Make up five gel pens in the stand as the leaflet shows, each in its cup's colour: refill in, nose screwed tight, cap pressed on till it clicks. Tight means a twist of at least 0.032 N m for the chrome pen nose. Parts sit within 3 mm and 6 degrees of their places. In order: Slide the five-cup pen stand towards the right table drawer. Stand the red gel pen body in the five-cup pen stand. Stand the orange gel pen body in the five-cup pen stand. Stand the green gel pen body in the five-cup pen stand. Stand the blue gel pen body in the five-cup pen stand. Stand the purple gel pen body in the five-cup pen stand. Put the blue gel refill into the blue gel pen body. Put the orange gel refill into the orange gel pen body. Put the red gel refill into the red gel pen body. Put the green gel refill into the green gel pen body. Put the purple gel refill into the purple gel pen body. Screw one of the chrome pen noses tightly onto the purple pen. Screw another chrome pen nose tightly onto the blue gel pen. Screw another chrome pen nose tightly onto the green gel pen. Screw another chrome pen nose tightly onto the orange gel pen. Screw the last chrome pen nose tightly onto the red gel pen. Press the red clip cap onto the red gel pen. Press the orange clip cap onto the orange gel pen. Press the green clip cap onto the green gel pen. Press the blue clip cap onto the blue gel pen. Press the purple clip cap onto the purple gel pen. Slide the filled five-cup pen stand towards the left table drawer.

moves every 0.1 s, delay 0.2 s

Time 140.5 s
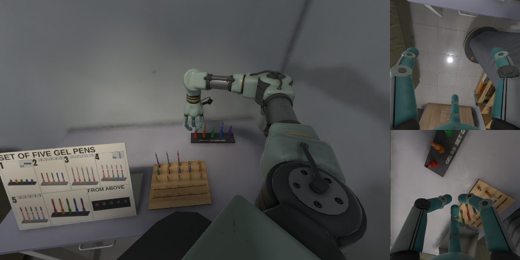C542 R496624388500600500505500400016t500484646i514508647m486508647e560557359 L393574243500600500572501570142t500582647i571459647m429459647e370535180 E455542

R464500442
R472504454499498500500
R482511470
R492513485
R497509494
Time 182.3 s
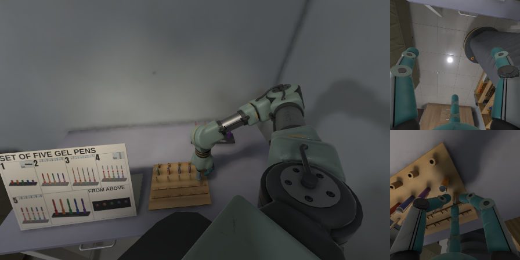C542 R508655347500600500561500421020t500482646i516509647m484509647e571566355 L393575243500600500572501570142t500582647i571459647m429459647e370535180 E455542

hold
hold
Rt500504500i496498500m504498500
R500499499t500505500i495497500m505498500
Rm505497500
Rt500505500i495497500m505497500
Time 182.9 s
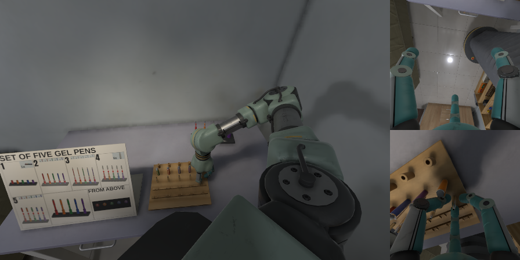C542 R508658347500600500561500421016t500484646i514508647m486508647e570566355 L393575243500600500572501570142t500582647i571459647m429459647e370535180 E455542

Rt500505500i495497500m505497500
Rt500505500i495497500m505497500
Rt500501499i498499499m502499499
Rt500506497i492495495m509495495
Rt500511494i486492490m515491490
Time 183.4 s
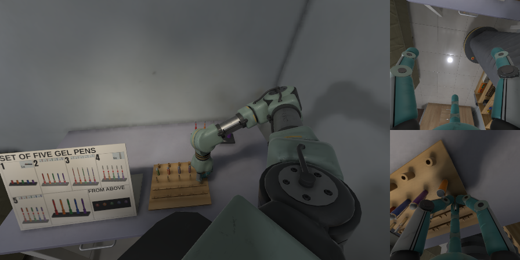C542 R508658347500600500561500421006t500489648i509505648m490506648e570566355 L393575243500600500572501570142t500582647i571459647m429459647e370535180 E455542

Rt500515491i482490487m519489486
Rt500515492i483490488m518489487
hold
Rt500514492i484490489
hold
